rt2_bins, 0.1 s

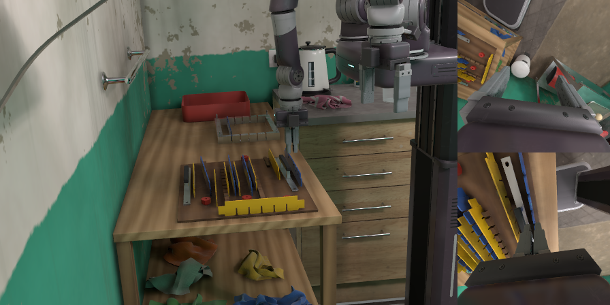R 302 -33 83, 0 0 -100, -100 0 0, 9. L 186 434 317, -1 0 -100, -35 94 0, 94. Base. Camera 560 1507 571, -4 -95 -30, -100 6 -6

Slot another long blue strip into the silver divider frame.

0 128 128 122 128 128 128 230 128 128 128 128 128 128 0 128 128 128
